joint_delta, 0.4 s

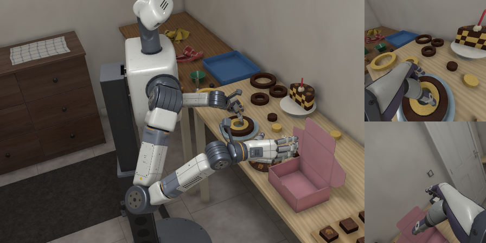R joints -28 29 53 138 -106 46 -125, 413 -391 413, 70 66 -28, 71 -67 20, 96, tips 15 -12 123, 21 106 124, 4 106 125, -13 107 122, -28 104 102. L joints -7 18 -29 119 -32 -89 113, 445 220 79, 48 -12 -87, -27 -96 -1, 51, tips 15 -2 126, 15 -93 125, 7 -43 74, -10 -40 66, -21 -39 59. Torso joints 846. Base. Camera 37 -1410 1271, 6 81 -59, 99 -13 -9

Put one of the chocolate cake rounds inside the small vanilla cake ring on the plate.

R499498499499502499497500 L573546541388576696530493t500500499i500509500m500500500r500500500l500500500 T501 B500500500
